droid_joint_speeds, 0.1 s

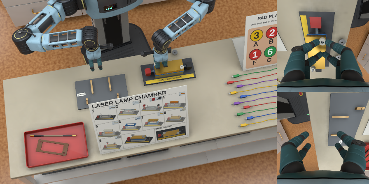R joints 101 62 -78 129 -73 103 -98, 350 -200 937, 0 0 -100, 98 -21 0, 70, tips 19 -43 131, 19 43 131, -19 43 131, -19 -43 131. L joints 95 33 -86 102 -84 96 -122, 447 87 884, 0 0 -100, -98 20 0, 12, tips 19 12 130, 19 -16 131, -19 -6 128, -19 6 128. Torso joints 559. Base. Camera 1239 -310 2625, -36 13 -92, 36 93 -1

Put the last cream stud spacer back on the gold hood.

[0.01, -0.01, 0.01, -0.01, 0.02, 0.01, 0.00, 0.37, 0.000, 0.000, 0.000, 0.000, 0.000, 0.000, 0.000, 0.000, 0.000, 0.000, 0.000, 0.000, 0.07, 0.00, -0.06, -0.01, 0.06, -0.04, -0.01, 1.00, 0.000, 0.000, 0.000, 0.000, 0.000, 0.000, 0.000, 0.000, 0.000, 0.000, 0.000, 0.000, -0.007, 0.000, 0.000, 0.00]
